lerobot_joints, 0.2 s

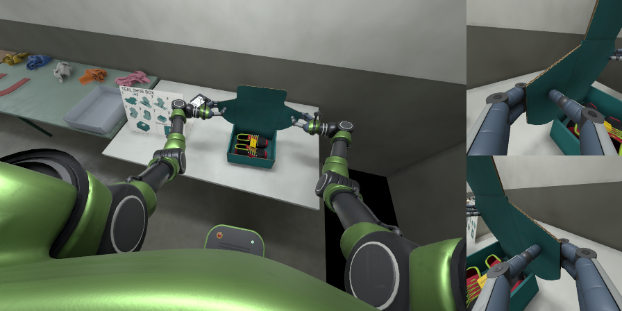R joints 19 38 49 78 -102 4, 763 -212 1036, 71 66 -24, 68 -73 0, 8, tips 0 -14 146, 12 10 146, -12 13 147. L joints 17 37 50 79 -100 4, 764 197 1035, 71 -66 -24, -68 -73 0, 14, tips 0 16 145, 12 -15 146, -12 -15 147. Torso joints 679. Base. Camera 102 12 1668, 49 9 -87, 18 -98 0
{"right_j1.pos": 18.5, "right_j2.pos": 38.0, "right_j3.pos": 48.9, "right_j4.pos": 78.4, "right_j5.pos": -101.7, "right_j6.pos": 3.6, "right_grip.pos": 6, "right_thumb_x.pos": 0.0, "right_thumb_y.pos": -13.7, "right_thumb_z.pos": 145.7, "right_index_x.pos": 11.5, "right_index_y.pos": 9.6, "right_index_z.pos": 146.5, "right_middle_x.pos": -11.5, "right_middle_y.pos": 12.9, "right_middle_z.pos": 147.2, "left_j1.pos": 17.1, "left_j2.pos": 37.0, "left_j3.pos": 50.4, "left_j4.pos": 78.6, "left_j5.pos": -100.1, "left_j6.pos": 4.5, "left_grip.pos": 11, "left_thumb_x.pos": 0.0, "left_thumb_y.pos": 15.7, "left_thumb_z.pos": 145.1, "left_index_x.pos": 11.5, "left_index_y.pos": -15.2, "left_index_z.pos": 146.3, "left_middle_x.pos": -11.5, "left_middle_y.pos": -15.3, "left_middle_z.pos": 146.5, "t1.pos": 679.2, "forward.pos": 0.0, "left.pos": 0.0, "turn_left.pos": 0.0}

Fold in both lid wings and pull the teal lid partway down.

{"right_j1.pos": 18.6, "right_j2.pos": 37.1, "right_j3.pos": 50.1, "right_j4.pos": 78.4, "right_j5.pos": -101.8, "right_j6.pos": 3.9, "right_grip.pos": 5, "right_thumb_x.pos": 0.0, "right_thumb_y.pos": -12.7, "right_thumb_z.pos": 145.7, "right_index_x.pos": 11.5, "right_index_y.pos": 9.6, "right_index_z.pos": 147.5, "right_middle_x.pos": -11.5, "right_middle_y.pos": 10.9, "right_middle_z.pos": 146.2, "left_j1.pos": 17.2, "left_j2.pos": 36.1, "left_j3.pos": 51.9, "left_j4.pos": 78.7, "left_j5.pos": -100.4, "left_j6.pos": 5.0, "left_grip.pos": 5, "left_thumb_x.pos": 0.0, "left_thumb_y.pos": 11.7, "left_thumb_z.pos": 145.1, "left_index_x.pos": 11.5, "left_index_y.pos": -11.2, "left_index_z.pos": 146.3, "left_middle_x.pos": -11.5, "left_middle_y.pos": -11.1, "left_middle_z.pos": 146.4, "t1.pos": 679.2, "forward.pos": 0.0, "left.pos": 0.0, "turn_left.pos": 0.0}
